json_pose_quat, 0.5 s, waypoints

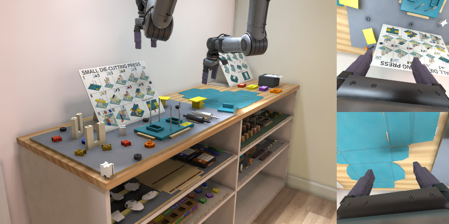R 415 -509 972, 20 -12 -97, -4 99 -14, 94. L 498 -79 1184, 0 0 -100, 0 100 0, 94. Base. Camera -498 977 1307, 60 -74 -30, -77 -63 0
{"right": {"position": [0.415, -0.509, 0.972], "rotation": [0.097, -0.028, 0.993, -0.066], "gripper": 0.094}, "left": {"position": [0.498, -0.079, 1.184], "rotation": [0.000, 0.000, 1.000, 0.000], "gripper": 0.094}, "base": [0.000, 0.000, 0.000]}

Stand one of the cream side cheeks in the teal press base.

{"right": {"position": [0.349, -0.489, 0.962], "rotation": [-0.001, -0.001, 1.000, 0.001]}}
